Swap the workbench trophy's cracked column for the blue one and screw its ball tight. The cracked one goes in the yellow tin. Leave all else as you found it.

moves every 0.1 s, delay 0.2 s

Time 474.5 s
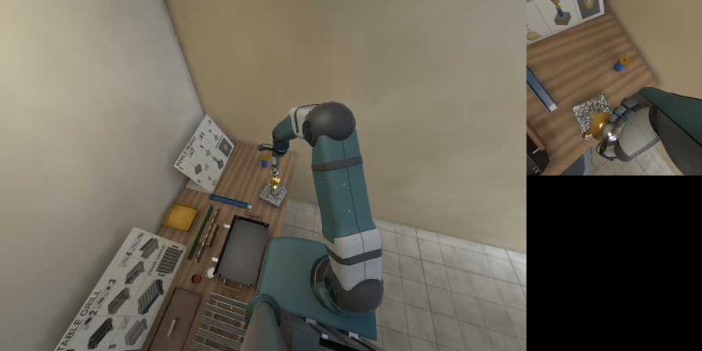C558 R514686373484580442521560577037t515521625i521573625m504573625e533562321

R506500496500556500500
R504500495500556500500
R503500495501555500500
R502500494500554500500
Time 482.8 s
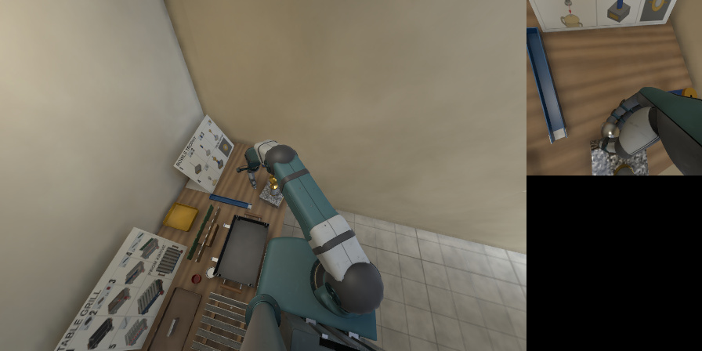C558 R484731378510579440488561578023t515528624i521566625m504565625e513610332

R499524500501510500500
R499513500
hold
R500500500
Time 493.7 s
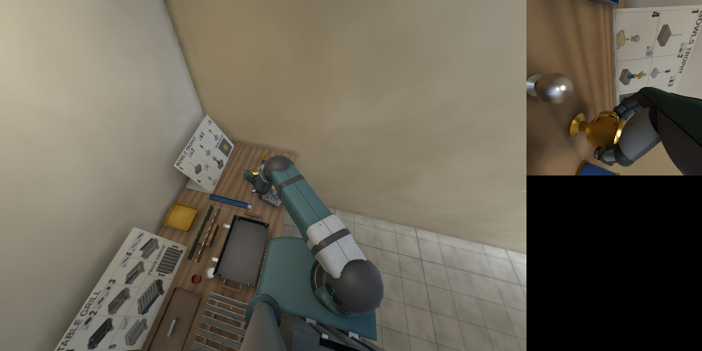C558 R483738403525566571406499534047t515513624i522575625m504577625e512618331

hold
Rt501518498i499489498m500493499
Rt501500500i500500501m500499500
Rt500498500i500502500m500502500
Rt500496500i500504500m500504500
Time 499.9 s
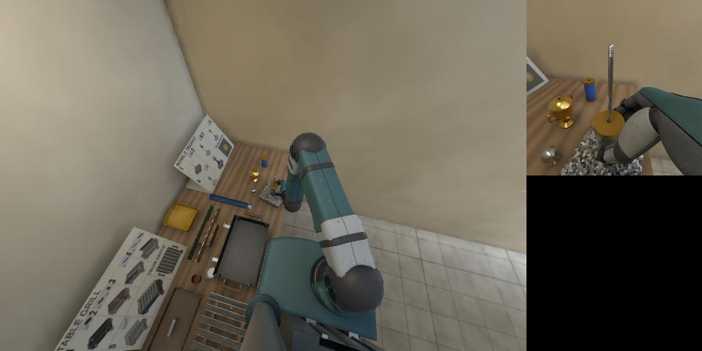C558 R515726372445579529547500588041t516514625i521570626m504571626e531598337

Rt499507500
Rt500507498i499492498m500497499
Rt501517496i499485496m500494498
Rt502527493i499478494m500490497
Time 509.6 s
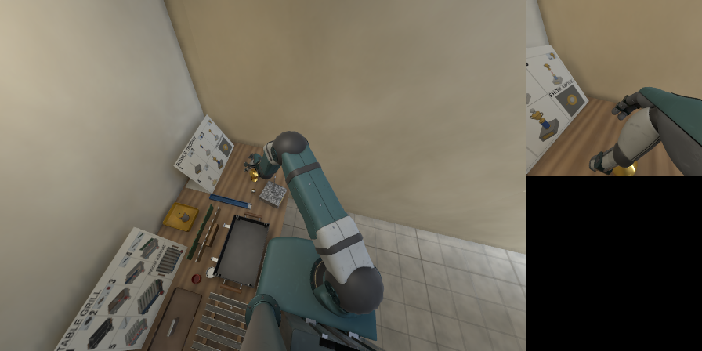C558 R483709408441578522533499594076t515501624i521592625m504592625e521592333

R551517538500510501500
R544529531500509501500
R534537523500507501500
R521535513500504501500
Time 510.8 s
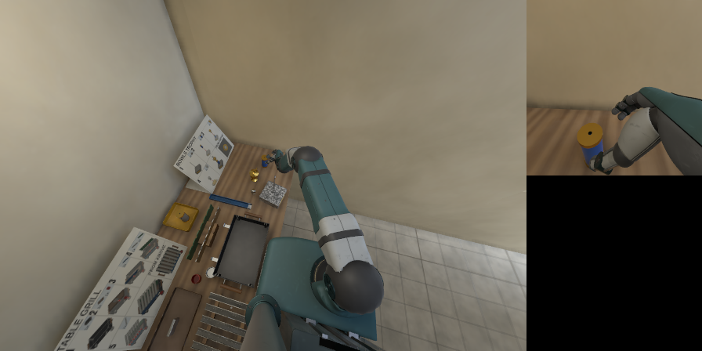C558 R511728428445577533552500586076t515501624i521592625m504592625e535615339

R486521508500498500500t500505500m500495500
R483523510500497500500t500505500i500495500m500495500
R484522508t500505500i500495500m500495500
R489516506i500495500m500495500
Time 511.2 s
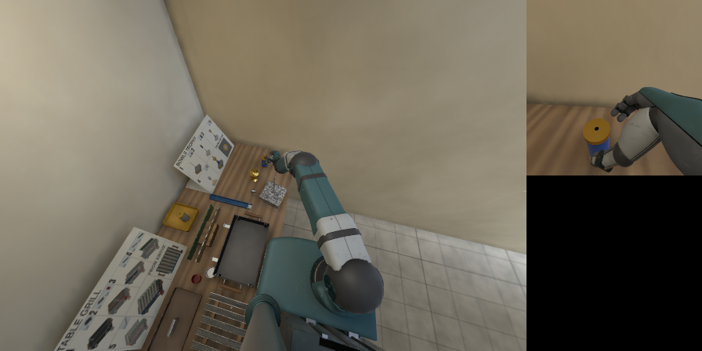C558 R505735431444577532549500587065t515506624i521587625m504587625e533626337

R495509503501499500500t500504500i500495500m500495500
R498503502t500504500i500495500m500495500
Rt500504500i500495500m500495500
R500499500t500504500i500495500m500495500
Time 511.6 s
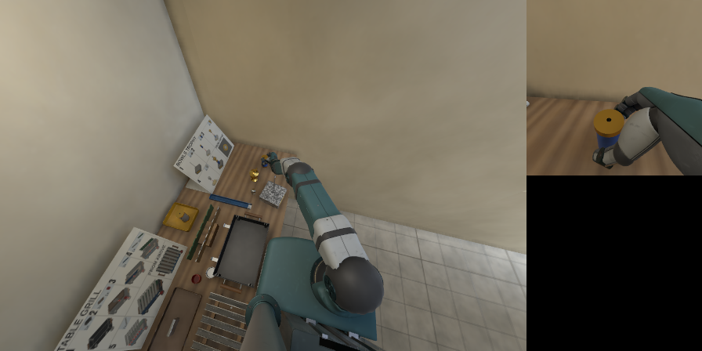C558 R502740433444577531548500588054t515511624i521581625m504581625e532633336

Rt500504500i500495500m500495500
Rt500504500i500495500m500495500
Rt500504500i500495500m500495500
Rt500504500i500495500m500495500
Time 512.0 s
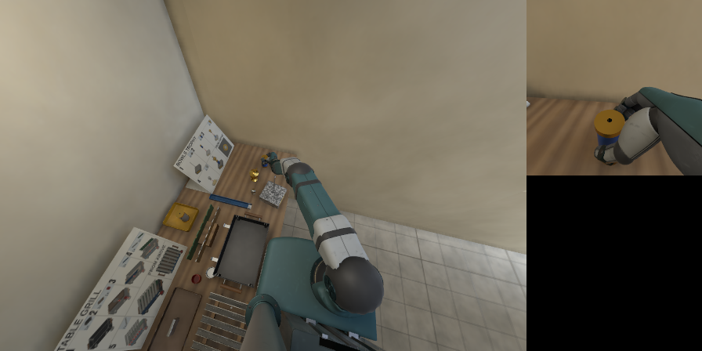C558 R502739433444577531548500588044t515516624i521575625m504574625e532633336

Rt500504500i500495500m500495500
Rt500501500i500495500m500498500
Rt500506499i500496499
Rt501519496i500489497m500495498
Rt502531491i499483494m500491496
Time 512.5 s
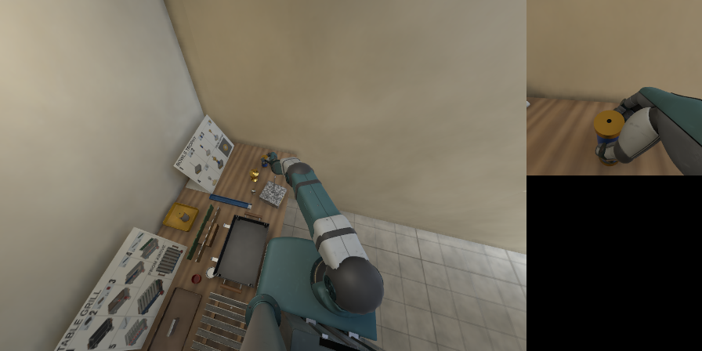C558 R502739433444577531548500588037t515517625i521570626m504570625e532633336

Rt503533490i499481493m500490496
R500498500t503533490i499479493m501488496
R500491500
R500481499
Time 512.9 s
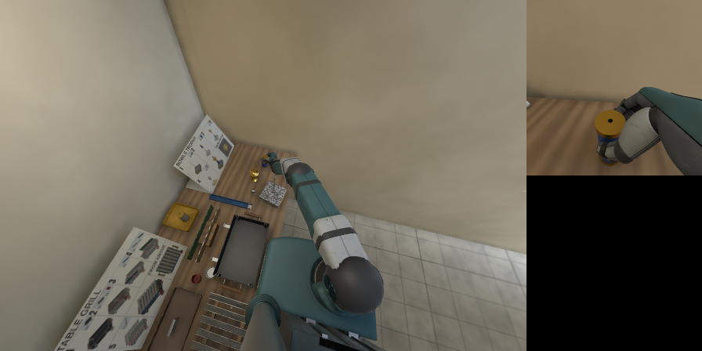C558 R502739433444577531548500588033t515521624i521569625m504570625e532633336

R502468493
R504457484
R506452472
R507452463
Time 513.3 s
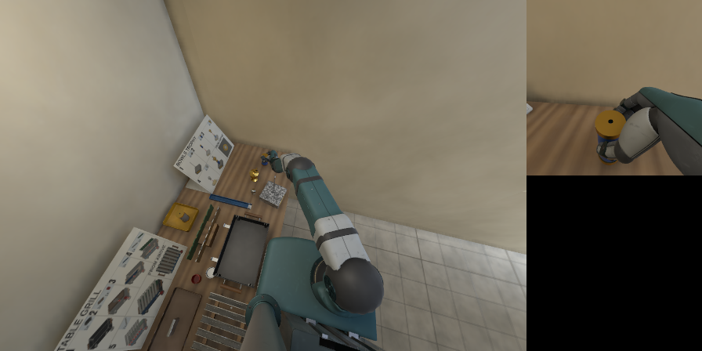C558 R503730431444576531548499588033t515520624i522568625m505570625e531617338

R507453458
R507453457
R507454456
R507453456
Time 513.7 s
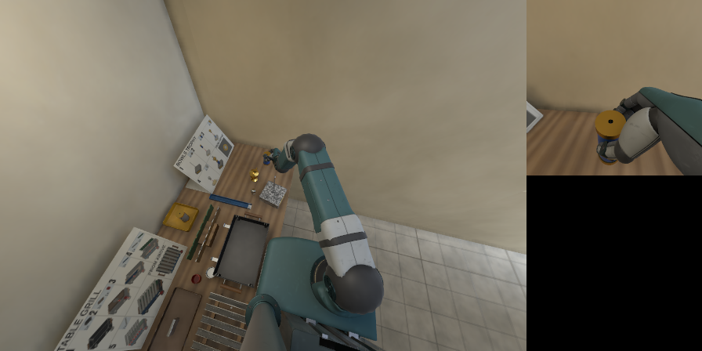C558 R506710417444576532548499588033t515520624i522568625m505570625e532590335

R507453457
R507454457
R507454457
R507455457
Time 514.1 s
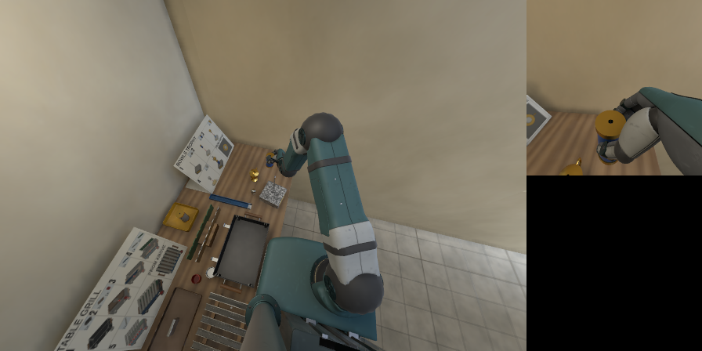C558 R510691399444576532548499588033t515520624i522568625m505570625e534568326

R507462456t505533490
R507471458
R506486466
R504499476
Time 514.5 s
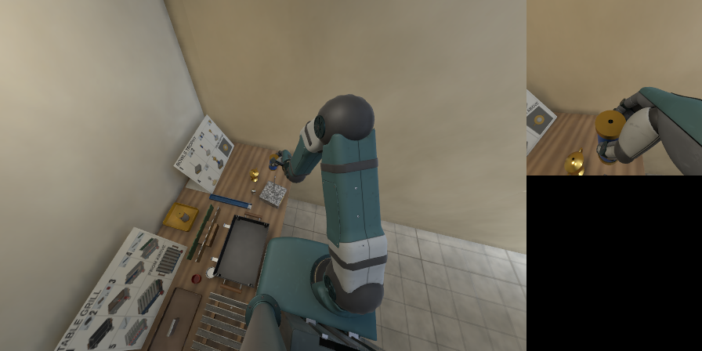C558 R514674381444576532548499588033t515520624i522568625m505570625e537551312

R501504487
hold
hold
hold
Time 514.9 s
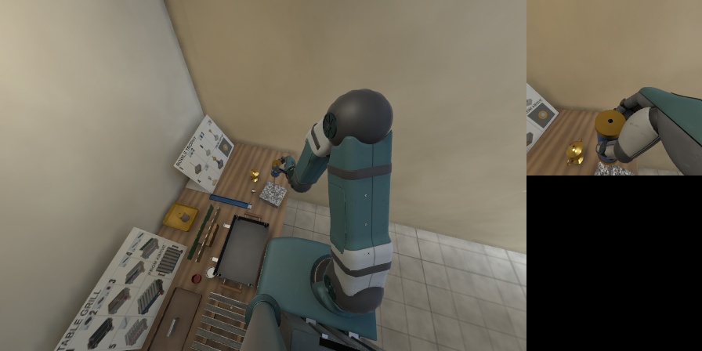C558 R515673373444577531548499588033t516520624i522568625m505569625e537549310

R500505500498498498500
R499509500497497496500
R499509500498497497500
R500506500
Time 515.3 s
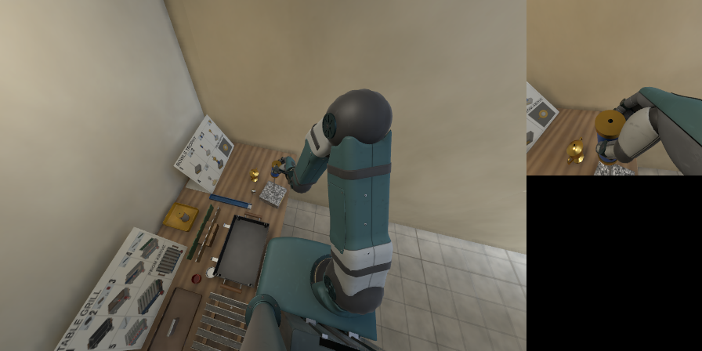C558 R515675373445578529547500588033t516520624i522568625m505569625e537550311

R500505500
R500505500500500500500
R500503500
hold
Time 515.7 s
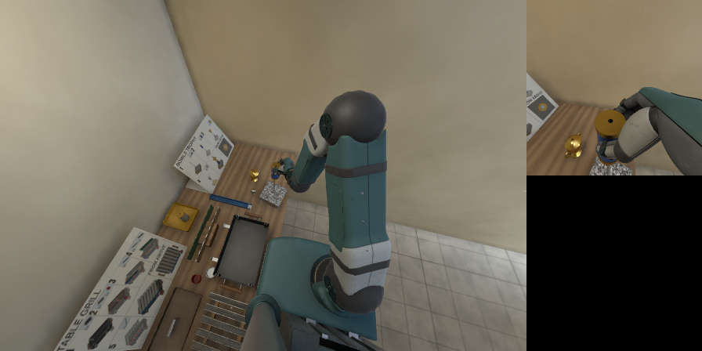C558 R515677373446580528545500589033t516520624i522568625m505569625e536552313

hold
R501509499
R501519500
R500532500
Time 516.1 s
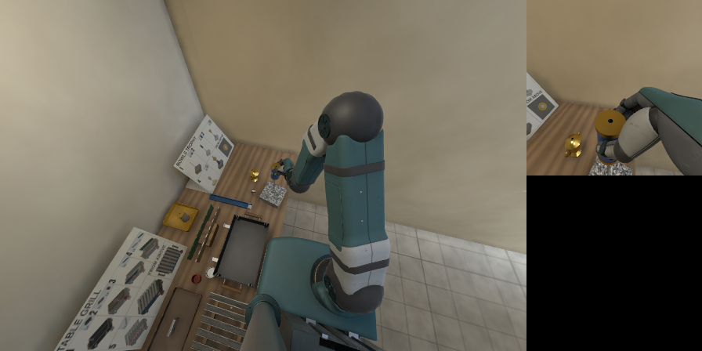C558 R515678373446580528545500589033t516520624i522568625m505569625e536553314

R500541501
R500546500
R501546500
R501547500
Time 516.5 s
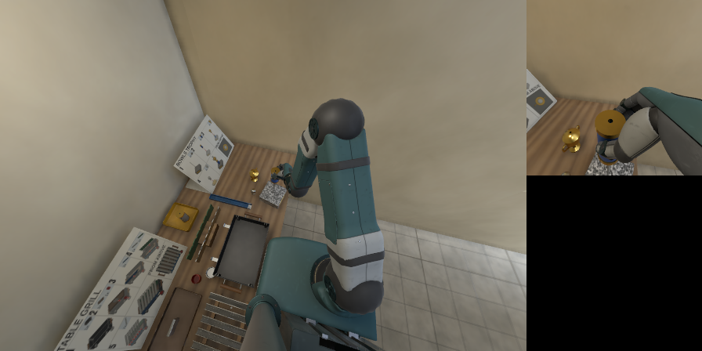C558 R515692373446580527545500589033t516520624i522568625m505569625e534567325

R501547500
R501545500
R501542499t502533489i499480494m500489497
R501532499
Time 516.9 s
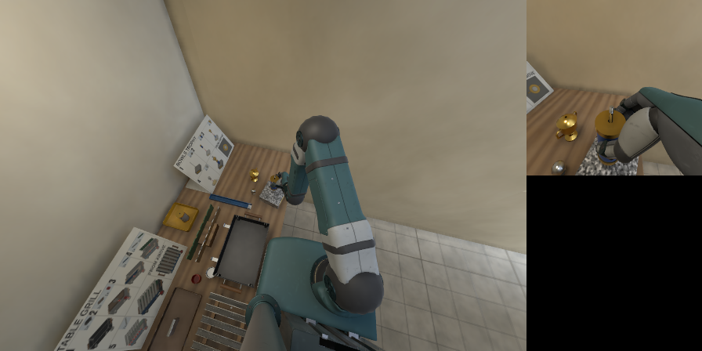C558 R515712373446580527545500589033t516520624i522568625m505569625e532586334

R501522500
R501514500
R501510499
R501505500
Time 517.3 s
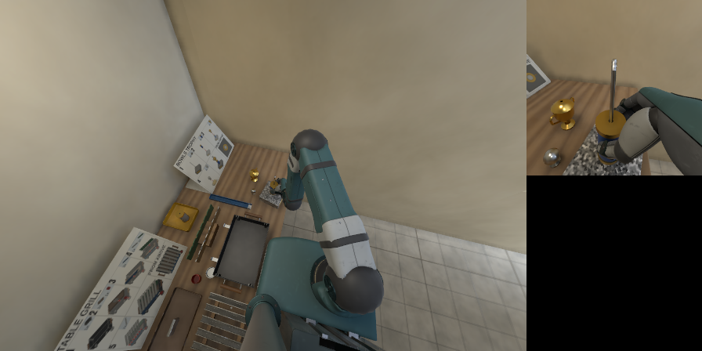C558 R515724373446580528545500589033t515521624i522569625m504570625e531597336

hold
hold
Rt502524494i498484496m500491497
Rt501508499i499495499m500497499
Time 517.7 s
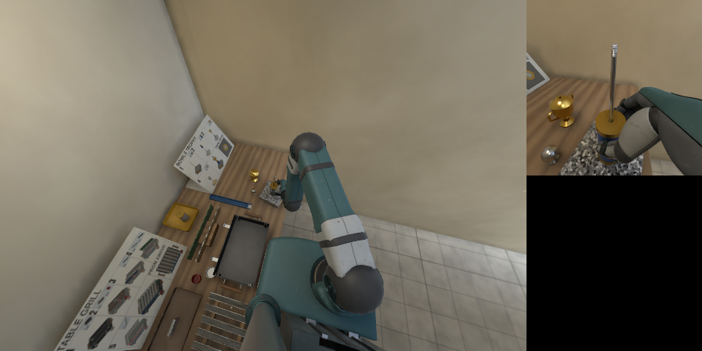C558 R515726373446580528546500589033t516521624i522569625m504570625e531598337

Rt500499500i500501500m500501500
Rt500497500i501503500m500503500
Rt500496500i501505500m500505500
Rt499488500i500516500m500515500
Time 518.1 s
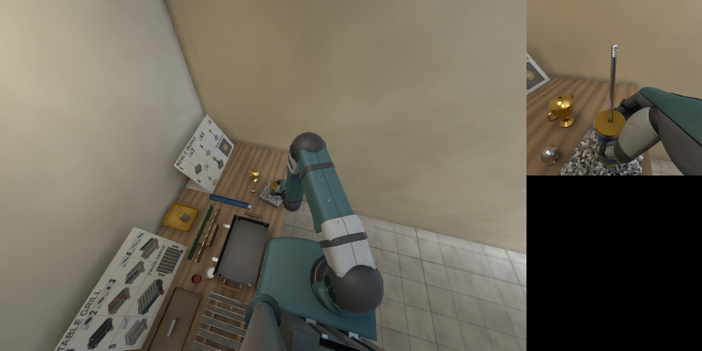C558 R515726373446580528546500589037t516519624i522570626m504571626e531598337

Ri499513500m500512500
Rt499493500
Rt500499500i499502500
hold
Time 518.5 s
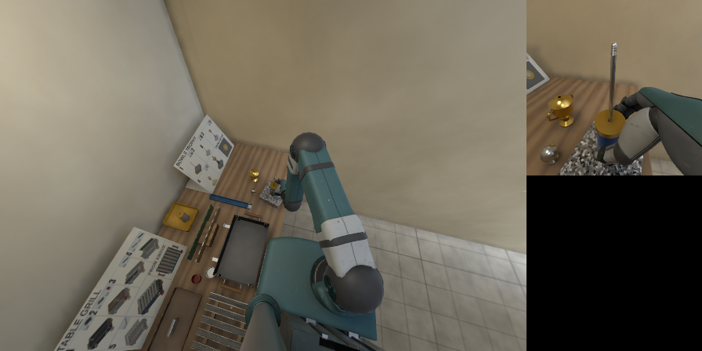C558 R515726373446580528546500589060t515508625i522584626m504584626e531598337

hold
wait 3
R505492497500501500500t500488500i500512500m500512500
R510482494500502500500t500486500i500514500m500514500
R513467494501500497500
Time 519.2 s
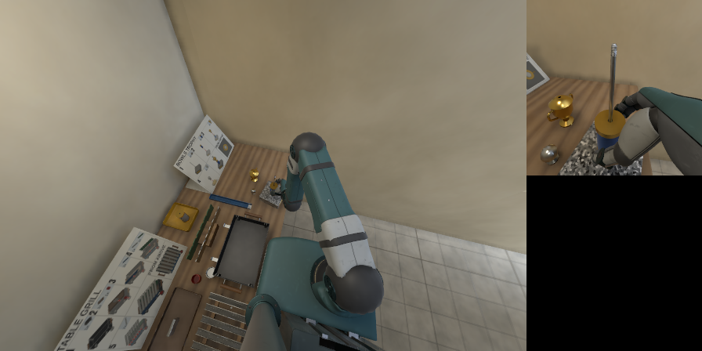C558 R516725372446580528546500589064t515507625i521587626m504587626e532597337

R509456496502497494500
R489450506503487488500t500499500
R469453517505478482500
R458465522507472477500
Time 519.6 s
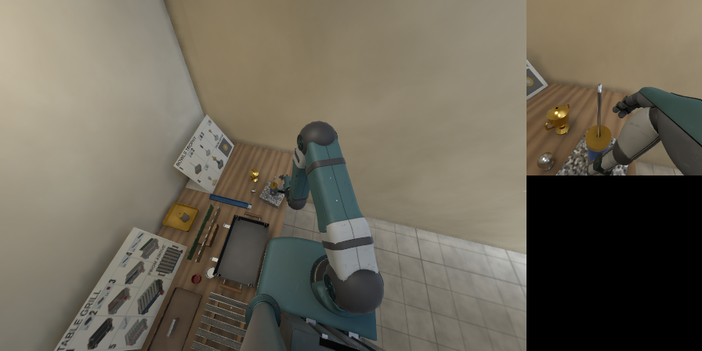C558 R518709371452583527540494591088t515495625i521598626m504598626e533580332

R457480521509469474500
R461495519511468472500
R465507516512469471500
R469517513513470472500
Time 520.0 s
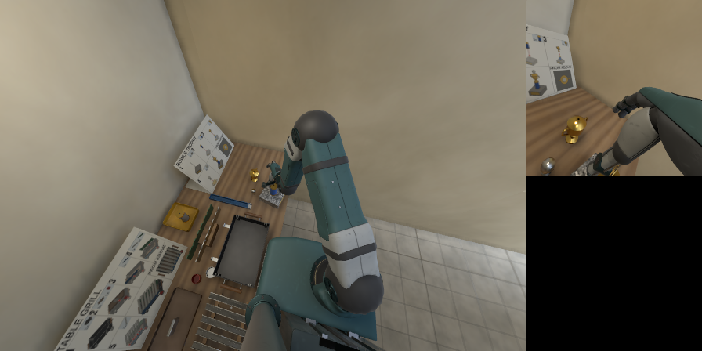C558 R503700380475594522494476597088t515495625i521598626m504599626e526571326

R471523511513471472500
R473527509514471472500
R475530508515472472500
R476532508516472472500
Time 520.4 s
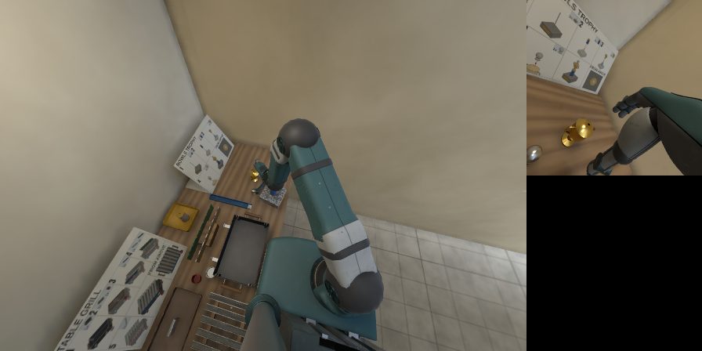C558 R492708386502594535445472579088t515495625i521598626m504599626e518580327

R478534508516473472500
R480533506515475474500
R482530505514478477500
R486523504511483483500
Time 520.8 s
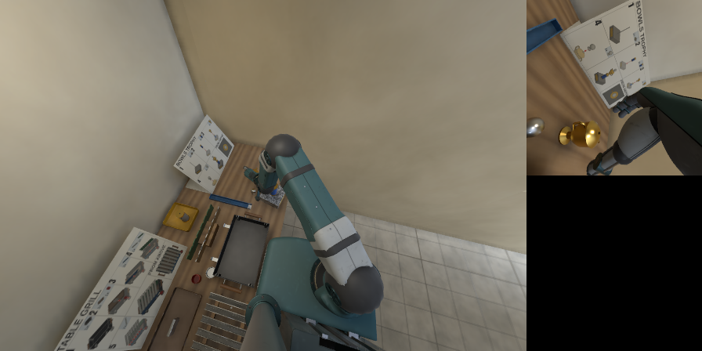C558 R484721390519579558412487546088t515495625i521598626m504599626e511596329

R491516503508489489500
R495507501504494494500
R498502499
hold
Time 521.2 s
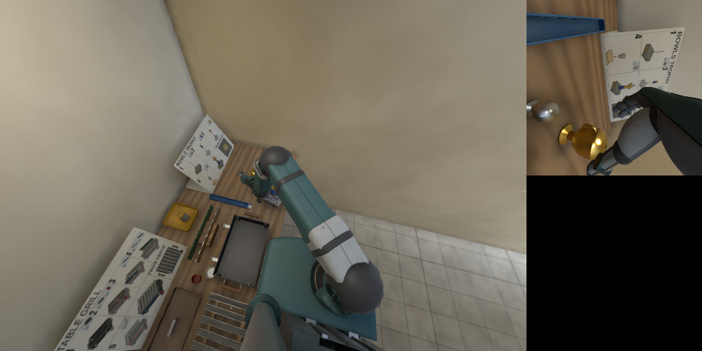C558 R480728392522567571404500529088t515495625i521598626m504599626e508604329

hold
R502505506500501501500t500504500i500497500m500496500
R504511512500502500500
R506518518500503500500i500497500m500496500
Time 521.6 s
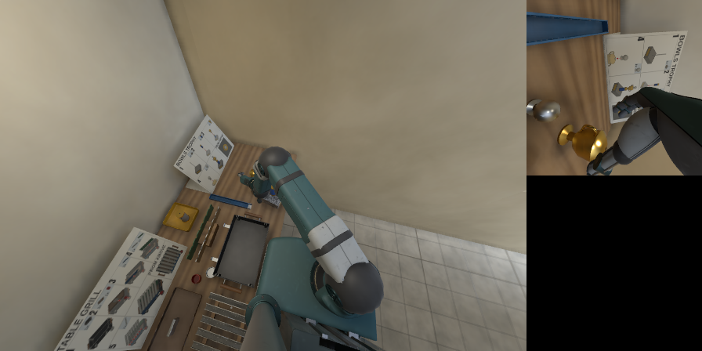C558 R480729393522567571404500529087t515496625i521598626m504598626e508605329

R507521521500503500500t500503500i500497500m500495500
R507519519500503500500t500503500
R505514515t500503500i500497500m500495500
R502508508t500503500i500497500m500495500
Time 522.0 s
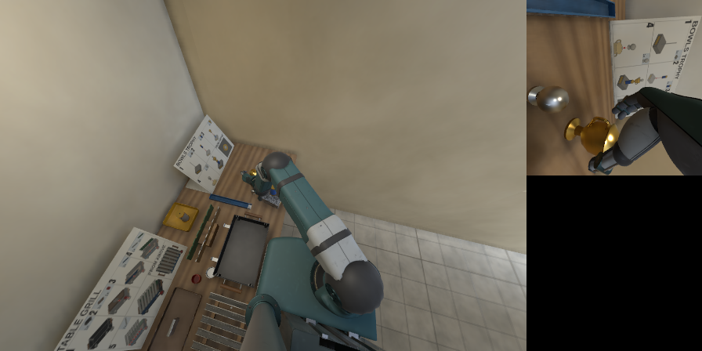C558 R483737400525567570406501533077t515501625i521594626m504592626e511615331

R501503502t500503500m500495500
Rt500503500i500497500m500495500
Rt500503500i500497500m500495500
Rt500503500m500495500
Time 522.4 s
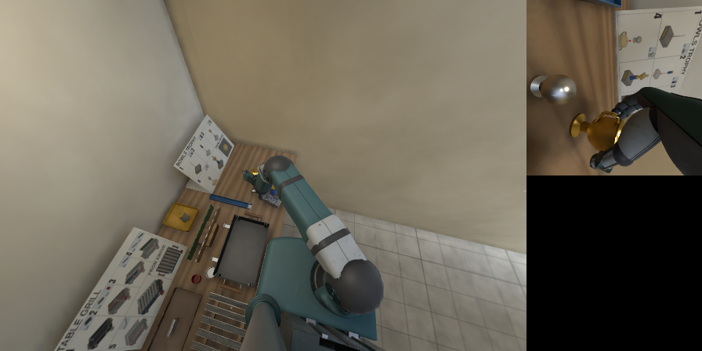C558 R483738402525567570406501533069t515504625i521591626m504586626e511617331

Rt500503500i500497500m500495500
Rt500503500m500495500
Rt500503500i500497500m500495500
Rt500503500i500497500m500494500
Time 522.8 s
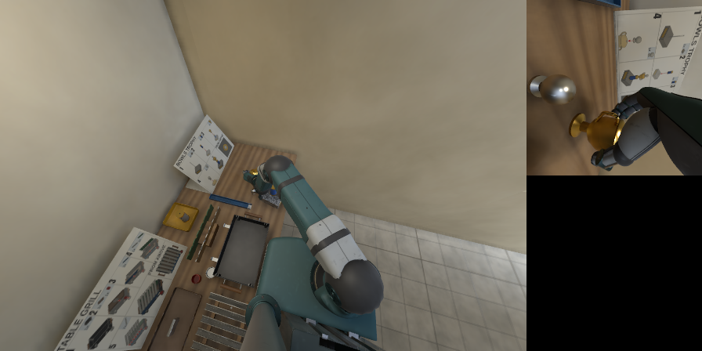C558 R483738402525567570406501533061t515507625i521587626m504580626e511617331

Rt500503500m500494500
Rt500503500i500497500m500500499
Rt500499500i500496500
hold
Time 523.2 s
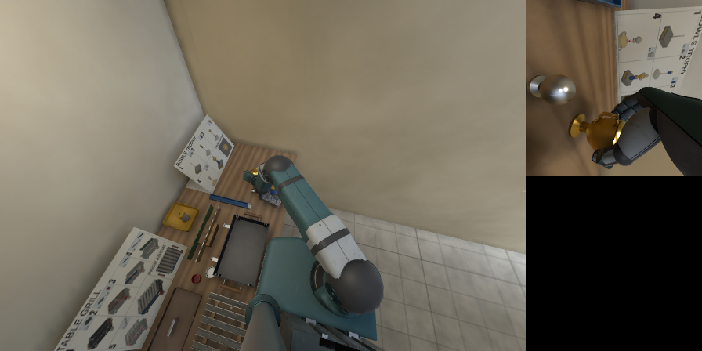C558 R483738402525567570406501533056t515509625i521584626m504576626e511617331

Ri500496500
Ri500495500
Ri500495500
Ri500494500m500500501
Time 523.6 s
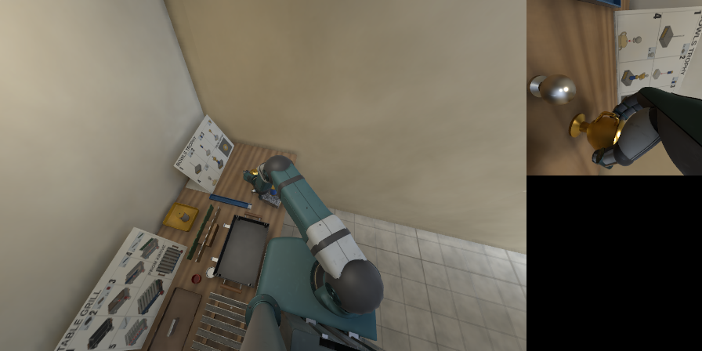C558 R483738402525567570406501533055t515509625i521579626m504578625e511617331

Ri500493500
Rt500505500i500496499m500499500
Rt501518498i500490497m500495498
Rt502531494i500483495m500491497
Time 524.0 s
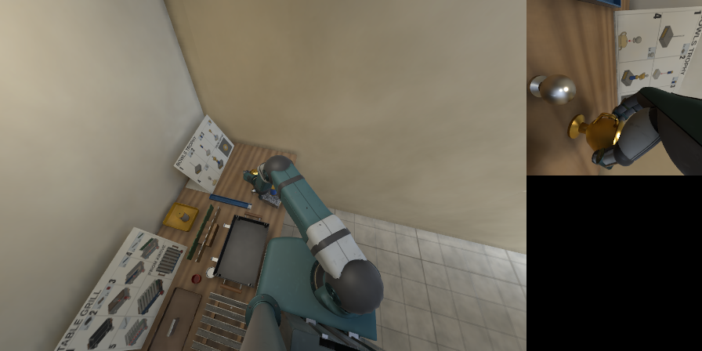C558 R483738402525567570406501533053t515508625i521574626m504578626e511617331

Rt502533493i499480494m500490497
Rt502534493i499476494m500488498
hold
hold
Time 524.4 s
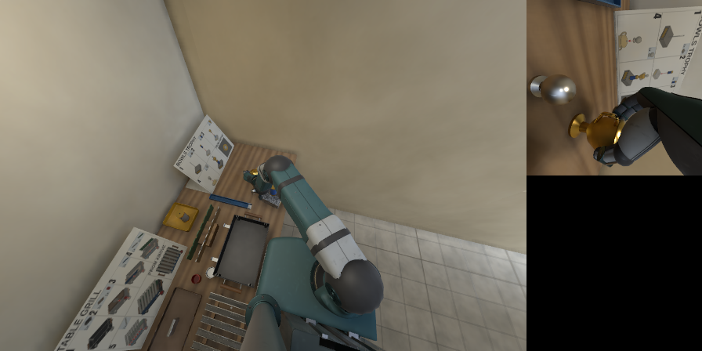C558 R483739402525567570406501533048t515512624i521574625m504576624e511617331

R501492500t502534492
R501482500
R503466498
R506452494500501500500
